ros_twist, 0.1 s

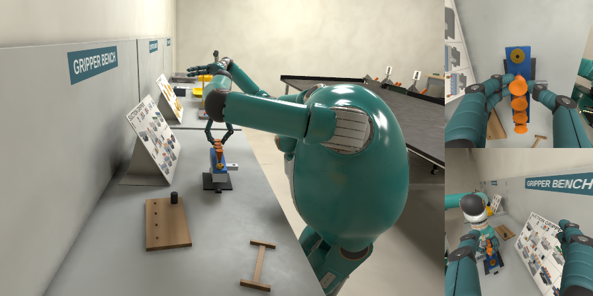R 523 -285 379, 24 96 -13, 97 -24 3, 126, tips 0 -75 146, 12 74 147, -12 74 147. L 416 -90 153, 2 4 -100, -99 -16 -2, 18, tips 0 19 145, 12 -15 146, -12 -17 147. Base. Camera 222 1000 536, 15 -93 -35, -98 -18 5

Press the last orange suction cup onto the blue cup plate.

right_twist: {linear: {x: 0.000, y: 0.000, z: 0.000}, angular: {x: 0.00, y: 0.00, z: 0.00}}
right_gripper: {position: 0.126}
right_thumb: {thumb_x: 0.000, thumb_y: 0.000, thumb_z: 0.000}
right_index: {index_x: 0.000, index_y: 0.000, index_z: 0.000}
right_middle: {middle_x: 0.000, middle_y: 0.000, middle_z: 0.000}
left_twist: {linear: {x: 0.000, y: -0.001, z: -0.036}, angular: {x: 0.00, y: 0.00, z: 0.00}}
left_gripper: {position: 0.002}
left_thumb: {thumb_x: 0.000, thumb_y: 0.000, thumb_z: 0.000}
left_index: {index_x: 0.000, index_y: 0.000, index_z: 0.000}
left_middle: {middle_x: 0.000, middle_y: 0.000, middle_z: 0.000}
cmd_vel: {linear: {x: 0.000, y: 0.000}, angular: {z: 0.00}}
